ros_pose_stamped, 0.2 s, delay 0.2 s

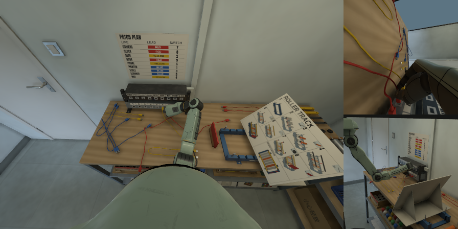R 700 51 70, 65 29 -70, -39 92 2, 0, tips 20 43 149, 22 65 151, 8 52 90, -13 48 80. Base. Head 2 51. Camera 105 3 769, 63 3 -78, 4 -100 0
pose: {position: {x: 0.7001, y: 0.0510, z: 0.0705}, orientation: {x: -0.179, y: 0.905, z: 0.087, w: 0.377}}
gripper: {position: 0.0000}
thumb: {thumb_x: 0.0198, thumb_y: 0.0431, thumb_z: 0.1493}
index: {index_x: 0.0224, index_y: 0.0648, index_z: 0.1510}
middle: {middle_x: 0.0083, middle_y: 0.0523, middle_z: 0.0897}
ring: {ring_x: -0.0135, ring_y: 0.0484, ring_z: 0.0796}
base: {forward: 0.0000, left: 0.0000, turn_left: 0.000}
head: {pan: 0.042, tilt: 0.890}

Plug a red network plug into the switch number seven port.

pose: {position: {x: 0.7235, y: 0.0482, z: 0.0707}, orientation: {x: -0.179, y: 0.904, z: 0.087, w: 0.377}}
gripper: {position: 0.0003}
thumb: {thumb_x: 0.0203, thumb_y: 0.0520, thumb_z: 0.1470}
index: {index_x: 0.0236, index_y: 0.0560, index_z: 0.1487}
middle: {middle_x: 0.0083, middle_y: 0.0523, middle_z: 0.0867}
ring: {ring_x: -0.0135, ring_y: 0.0483, ring_z: 0.0776}
base: {forward: -0.0003, left: 0.0000, turn_left: 0.000}
